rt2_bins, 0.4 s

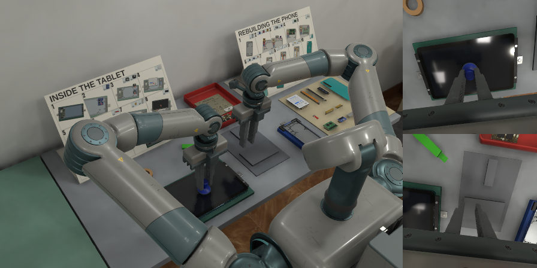R 523 -189 69, 0 0 -100, 0 -100 0, 27. L 461 37 56, 0 -2 -100, 0 -100 2, 22. Camera -208 574 1022, 59 -46 -66, -59 -81 3

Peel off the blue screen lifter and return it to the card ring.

0 128 128 128 128 128 128 202 128 132 130 91 128 128 255
